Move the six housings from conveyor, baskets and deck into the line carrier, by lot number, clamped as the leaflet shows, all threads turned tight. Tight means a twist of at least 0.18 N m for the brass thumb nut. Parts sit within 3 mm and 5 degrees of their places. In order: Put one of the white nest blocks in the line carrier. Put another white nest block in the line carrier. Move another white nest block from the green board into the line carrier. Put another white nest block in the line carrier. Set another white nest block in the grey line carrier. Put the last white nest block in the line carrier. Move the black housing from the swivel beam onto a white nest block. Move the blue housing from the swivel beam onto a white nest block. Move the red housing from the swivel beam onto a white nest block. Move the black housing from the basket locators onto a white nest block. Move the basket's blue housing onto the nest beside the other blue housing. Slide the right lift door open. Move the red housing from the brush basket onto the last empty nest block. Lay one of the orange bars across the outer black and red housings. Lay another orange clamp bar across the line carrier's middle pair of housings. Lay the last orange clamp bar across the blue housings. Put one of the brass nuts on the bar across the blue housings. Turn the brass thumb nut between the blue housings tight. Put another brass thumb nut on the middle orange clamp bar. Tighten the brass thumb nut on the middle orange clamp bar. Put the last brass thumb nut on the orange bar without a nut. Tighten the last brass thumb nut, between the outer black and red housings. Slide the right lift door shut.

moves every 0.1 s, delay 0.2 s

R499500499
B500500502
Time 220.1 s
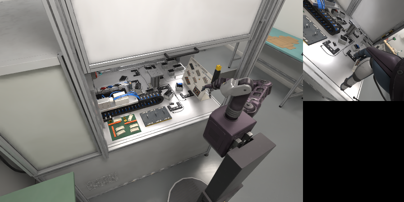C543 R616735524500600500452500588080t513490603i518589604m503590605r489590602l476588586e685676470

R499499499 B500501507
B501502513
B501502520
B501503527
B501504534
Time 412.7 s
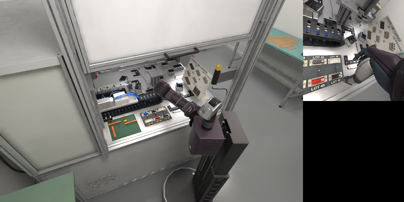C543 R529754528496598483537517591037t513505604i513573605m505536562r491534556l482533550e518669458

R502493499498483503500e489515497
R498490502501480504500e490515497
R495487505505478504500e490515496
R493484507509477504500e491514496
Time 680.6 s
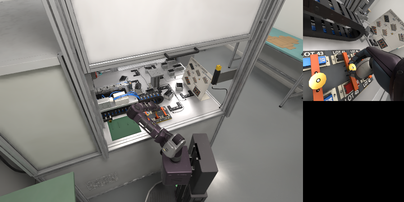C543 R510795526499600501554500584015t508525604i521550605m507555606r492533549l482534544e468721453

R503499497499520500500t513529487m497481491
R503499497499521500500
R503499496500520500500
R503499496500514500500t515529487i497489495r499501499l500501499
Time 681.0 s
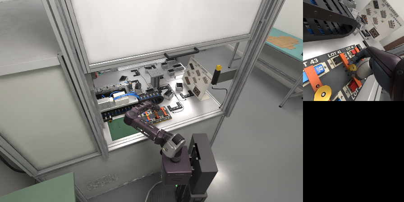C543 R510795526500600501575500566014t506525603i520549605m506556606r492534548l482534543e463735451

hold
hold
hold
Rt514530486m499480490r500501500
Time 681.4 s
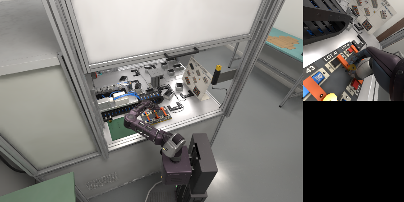C543 R510795526500600501584499554015t508525604i520549605m505556606r491535547l482535543e462739451

hold
hold
R501499499500500500500
hold
hold
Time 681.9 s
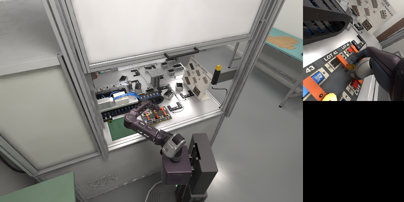C543 R510795526500600501584499555015t510525604i520549605m507556606r491536547l482535542e462739451

hold
R501499499500500500500t514530486i497488495m497480490
hold
hold
Rt504523489i499488495m500480490
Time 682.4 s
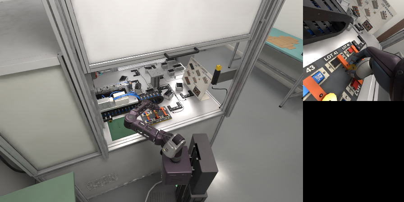C543 R510795527500600502583499556010t518529603i519549604m504555606r491536547l482535542e462739452

Rt493510496i499489496m501486494
Rt491506498
Rt492506496m497487494
Rm497485494
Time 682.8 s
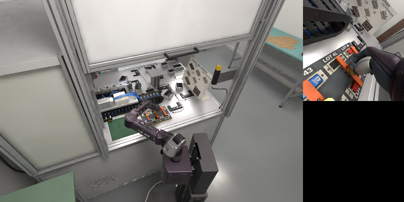C543 R511795527500600501583499555000t525547596i518545604m507550604r491536547l482535542e462739452

Rt494503497i499491497m499487494l500500501
Rt492490503i500502500m501496497r500498502l501499503
Rt491475507i502514503m501507500r500499504l501498505
Rt492470507i502517503m500511500r500499505
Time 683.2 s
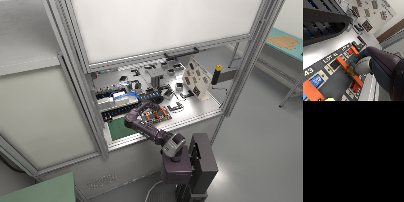C543 R511795527500600502583499555000t524546596i517545604m505550605r491536547l482535543e462739452

Rt491473506i502517502m500510500r500499504
Rt490477504i501508500m500507500r500500502
R500501500t494491501i501502499m500502500r500500502l500500501
Rt498499501i500498499r500500502l500500501
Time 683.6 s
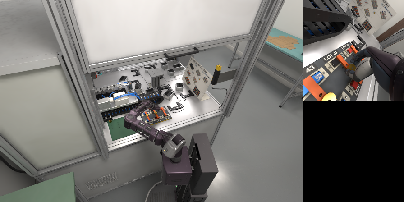C543 R510795526500600501583499555034t514516603i519564607m505562605r492534553l482533548e462739451

Rt500503501l500500501
Rm500499500r500500502l500500501
R501495498500501500500t500503500i501499499l500500501
R502488496499502500500t500502500r500500501
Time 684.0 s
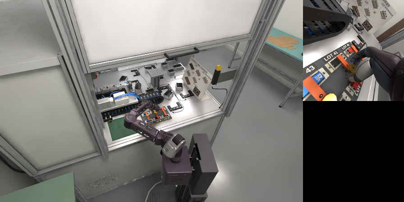C543 R510795526500600501583499555035t512515604i519562606m505562605r492534554l482533549e462740452

R502483495
R501481497
R501485498l500499501
hold
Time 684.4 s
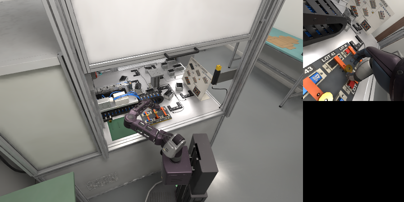C543 R510790525500600500584500554032t512517604i520561605m505562605r492534556l482533549e462738451

hold
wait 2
Rt500497501i499504501m500497498
Rt500489502i497513502m499486489
Rt500479501i495521501m499476472
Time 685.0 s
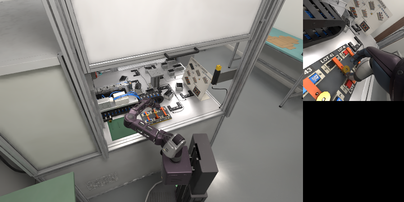C543 R511788525500600500584500554032t512517604i520561605m505562605r492534556l482532550e462736451

Rt500477498i494522498m500479465
Rt500483497i495515497m501489470
Rm501498487
Rm501499495
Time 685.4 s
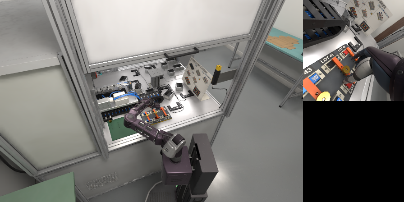C543 R511788525500600500584500554049t512498606i516582606m504539580r492534556l482532550e462736451

Rm500500497
R500499499t500508501i499496501
R496498499500496500500t500516501i499489501
R491496498501492499500t500515501i500486501
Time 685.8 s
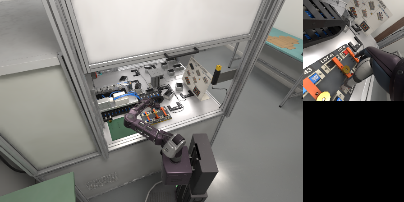C543 R511788525500600500584500554059t512490603i513589604m505536564r492534556l482532550e462736451

R485495496501488498500t500512500i500487500
R481494495501485497500t500512500i500488500e495488484
R478494495501483497500t500507500i500489500e495486482
R477493495502481497500t500506500i500495500
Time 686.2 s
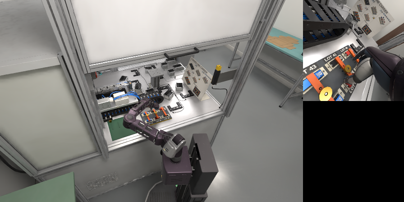C543 R506786525502600501577498564035t512507605i512573605m505537563r492534556l482532550e460734446

R477493495502481497500i500496500
R477493495502481497500t500498500i500499500
R477494495501481497500t501505499i501491499m500500499r500500499l501501499
R477494495501481497500t501500500i500499500r500499500l501500500
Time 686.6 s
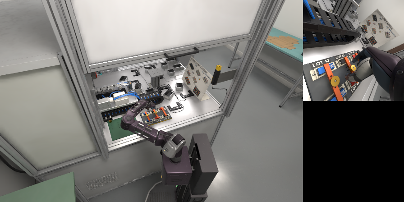C543 R498784523505600504561494579024t512514605i512565605m505536563r492534556l482532550e459729440

R477493495501481497500t501509499i501492499m500500499r500500499l500500499
R477493495502481498500t500499500i500503500m500500501r500500501l500500501e506476490
R477494494501481498500m500500501e509474493
R477495494501481497500e511474495
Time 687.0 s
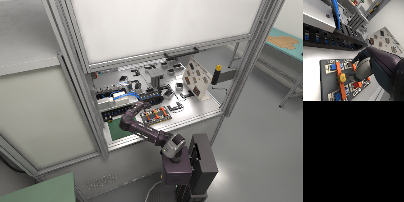C543 R489782522508599507537490592020t513516604i513561605m505536562r492533555l482533550e459722435

R477497495501482497500e513474499
R477498495502481497500r500500499l500500499e517471503
R477499495502481498500
R478499495501481497500e519476508
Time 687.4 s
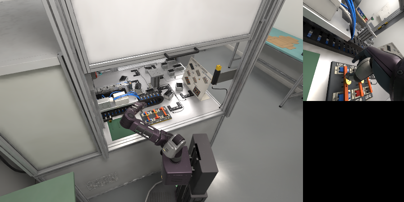C543 R479780520510599511511488599022t513515604i513563605m505536563r492534556l482533551e463712432

R478499495501481497500e506493501
R477499495501481497500e491509492
R475499494502481497500e485517489
R476499495502481497500e486517490
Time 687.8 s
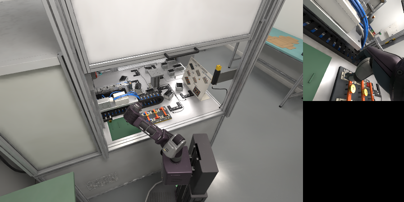C543 R469780519511598516482486597022t513515604i513563605m505536563r492534555l482533550e468705432

R477499495502481497500e490514493
R478499495501481497500
R478499495501481497500
R478499495501481498500
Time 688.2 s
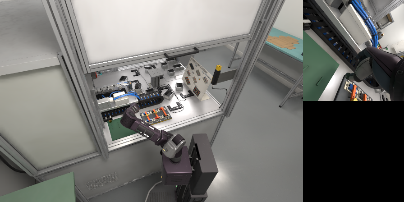C543 R459780517510597521456485588022t513515604i513563605m505536563r492534555l482533550e464710429

R478499495501481498500
R478499495502481497500
R478500495502481497500
R477501494501481497500
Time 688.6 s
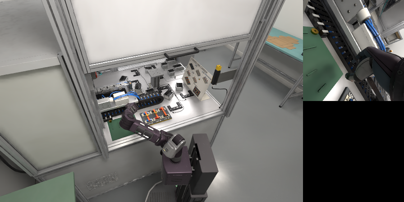C543 R449780516508597525433487573022t513515604i513563605m505536563r492534555l482533550e462713429

R478505495501481498500
R478508495501481498500e499507510
R479510495501481497500e499508511
R478512495501481497500e498510511
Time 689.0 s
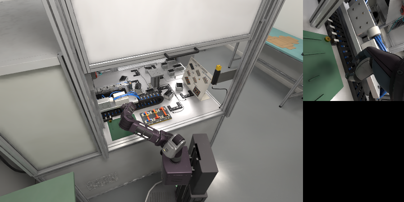C543 R440781514505596529416488552022t513515604i513563605m505536563r492534555l482533550e461716431

R478513495502481497500e497513511
R478513495502482498500
R478512495501482498500e496518510
R478512495501481498500
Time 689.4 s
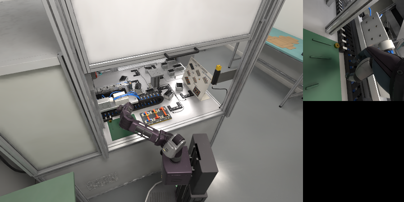C543 R430786513502595531404492528022t513515604i513563605m505536563r492534555l482533550e460721434

R478513495501481497500
R478513495501481497500
R480512496502482497500
R482510496502484498500
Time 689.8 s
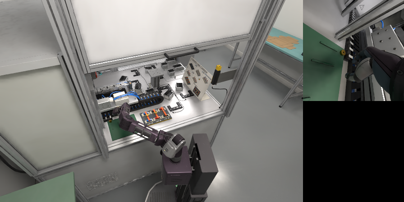C543 R422791511497595532400495506022t513515604i513563605m505536563r492534555l482533550e459726438

R486507496501488499500
R491505497500492500500
R495503498500495500500
R497501499500497500500
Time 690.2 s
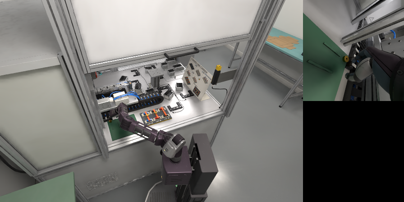C543 R414796510494594533401499483022t513515604i513563605m505536563r492534555l482533550e459733442

R499500499500498500500
hold
hold
hold
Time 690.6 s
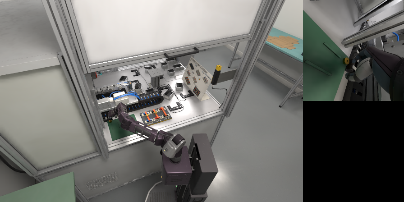C543 R412797510492594533402500478022t513515604i513563605m505536563r492534555l482533550e459735444

hold
hold
hold
R501498499
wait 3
R500499499
R498500499
R497502498
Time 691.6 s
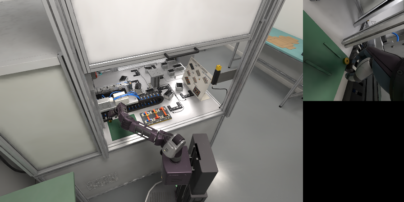C543 R412797510492594533402500478022t513515604i513563605m505536563r492534555l482533550e459734444

R496503497
R496502497
R496502498
R496502498
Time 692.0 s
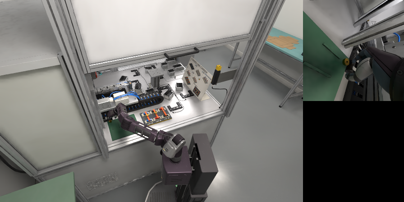C543 R411798509492594533402500478022t513515604i513563605m505536563r492534555l482533550e459735444

R496502498
R496502498
R496503498
R496503498
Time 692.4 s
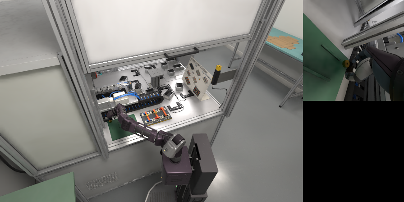C543 R408799509492594533402500478022t513515604i513563605m505536563r492534555l482533550e459737444

R497503497
R496502497
R496502497
R497503498
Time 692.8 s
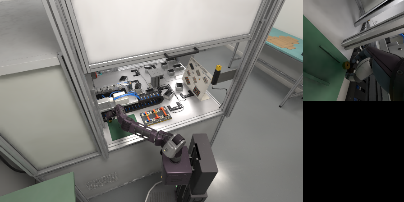C543 R407800509492594533402500478022t513515604i513563605m505536563r492534555l482533550e459739444

R498504499
R499505499
R500505499
R501505499
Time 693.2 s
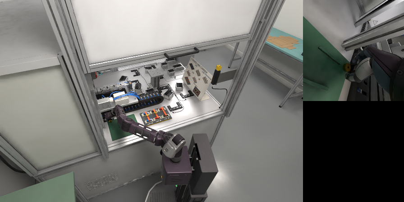C543 R405802508492594533402500478022t513515604i513563605m505536563r492534555l482533550e458741445

R501505499e502501502
R501504499
R501502499
hold
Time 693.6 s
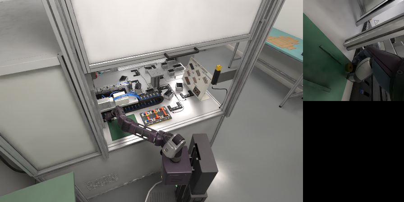C543 R405805508492594532402500478022t513515604i513563605m505536563r492534555l482533550e459742445

hold
hold
Rt500505500i500496500
hold
hold
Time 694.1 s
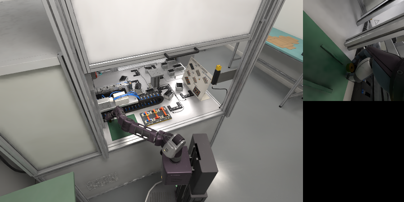C543 R405805508492594533402500478021t513516604i513563605m505536563r492534555l482533550e459742445

Rt500504500i500497500
Ri500497500
Rt500503500
Rt500503500i500497500
Rt500504500i500497500
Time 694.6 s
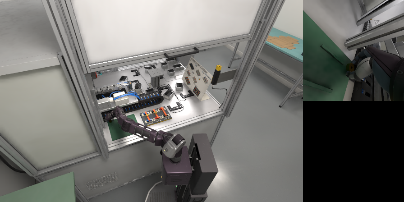C543 R405805508492594533402500478013t513521604i513558605m505536563r492534555l482533550e459742445

Rt500499500
Rt500502500i500499500
Rt500508498i500494498m500500498r500500499l500500499
Rt501514496i501488497m500500497r500500497l501500498
R503494500t501515495i501487496
R506484500i502486496m500500497l501500498
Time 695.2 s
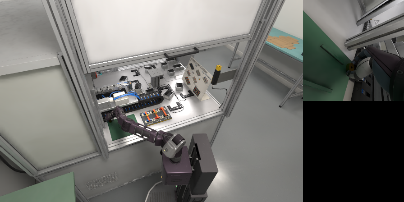C543 R405805508492594533402500478010t513523604i513556605m505536562r492534555l482533549e459742445

R516477502501501500500t501514496m500500497r500500498l500500498
R531477505500504500500r500500498
R544481508500509500500m500500497r500500498l500500498e502473493
R550487510500515500500e503474493
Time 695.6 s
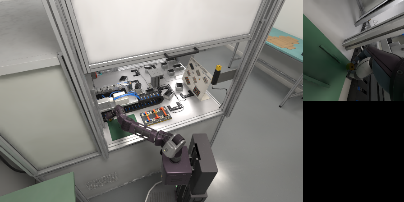C543 R409800509492594533402500479009t513524604i513556605m505537558r492534552l482533547e459736443

R553491510500519499500m500500497r500500498l500501498
R553493509500520499500
R552493509500520499500
R551493510500520499500m500501498r500501498l500501499e504487499
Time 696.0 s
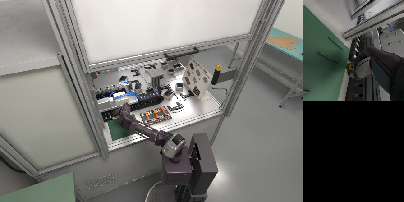C543 R426795512498594534400499496009t513524604i513556605m505537555r492533550l482533545e459728441

R552494511500520499500e505488503
R552494510500520500500e505491505
R552494510500520500500e505493506
R552494510500520500500e506493508
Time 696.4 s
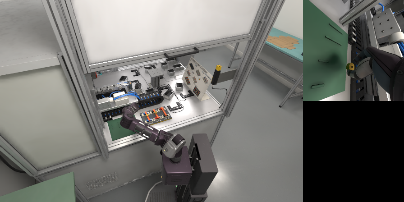C543 R449792517509594533404500527009t513524604i513556605m505537553r492534548l482535544e461722440

R552494510500520499500r500501499l500501499e507494510
R552493510500520499500e507495511
R552493510500520500500e508495513
R551493510500520500500e509496515
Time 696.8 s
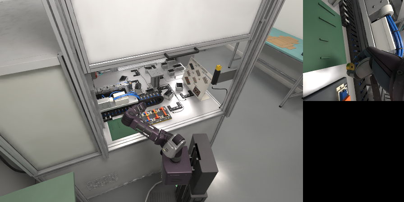C543 R468791521516594530413499549009t513524604i513556605m505538553r492535547l482535543e463720442

R552494511500521500500e510497517
R551494511500520499500e511497518
R551494510500520499500e512497519
R551493510501520500500e513498520
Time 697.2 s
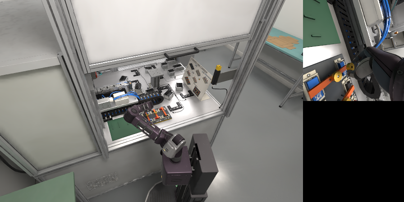C543 R492788526524594523433499574009t513524604i513556605m505538553r492535547l482536542e468717450

R552493510501520500500e515499521
R551494510500519500500e517499522
R549495510500519499500e518500522
R547497510500518499500t500513496r499501500
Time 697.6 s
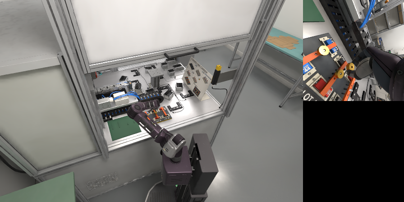C543 R510786529529594516453499588009t513524604i513556605m505538553r492535547l482536542e472716456

R537503507501514499500
R520512503501508500500
R506514500
R500510499
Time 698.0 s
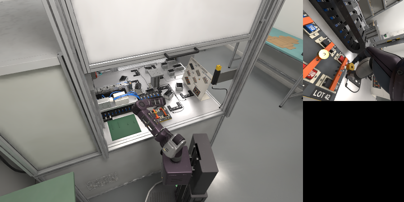C543 R530786533533594508477499597009t512524604i513556605m505538553r491536547l481536542e479718465

R500504499
hold
hold
hold
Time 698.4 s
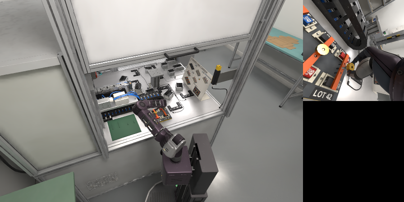C543 R530790533533594508478499598009t512524604i513556605m505538553r491536547l481536542e479720466

hold
hold
hold
R500500498
R499500498
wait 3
R499501499
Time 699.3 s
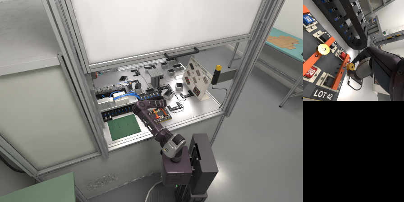C543 R530790533533594508478499598009t512524604i513556605m505538553r491536547l481536542e479720466

R499503497502500500500
R499503497
R500503498
R500502499501500501500
R500502499
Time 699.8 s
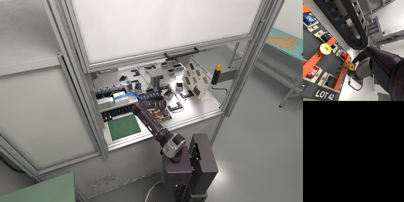C543 R530791533533594510478497598009t512524604i513556605m505538553r491536547l481536542e478722466

R500502499
hold
R500502498
R501499499
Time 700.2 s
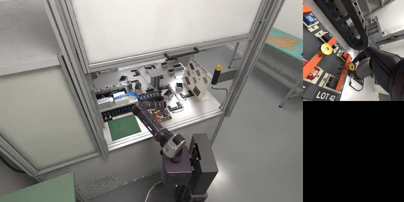C543 R530792533532594510478496598009t512524604i513556605m505538553r491536547l481536542e478723466

hold
hold
hold
Rt502513497i502485496
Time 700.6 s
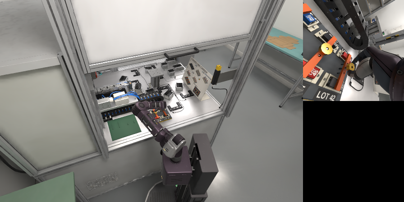C543 R530792533532594510478497598009t512524604i513556605m505538553r491536547l481536542e478723466

hold
R500498499
R500495498
R500494498
